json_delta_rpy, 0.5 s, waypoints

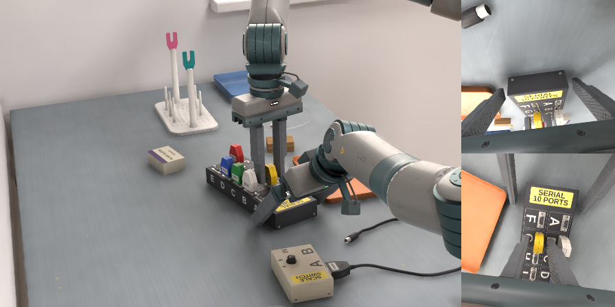R 573 -162 861, 0 0 -100, 94 33 0, 34. L 558 -85 823, 22 -64 -73, 94 34 -1, 128. Camera 902 1136 1505, -18 -90 -41, -98 21 -5

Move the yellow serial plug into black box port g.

{"right": {"position": {"x": 9.8, "y": -1.9, "z": 80.0}, "rotation": {"roll": 0.0, "pitch": -0.4, "yaw": 0.0}, "grip": 0.47}, "left": {"position": {"x": 0.0, "y": 0.2, "z": 70.0}, "rotation": {"roll": 0.1, "pitch": 0.2, "yaw": 0.0}}}
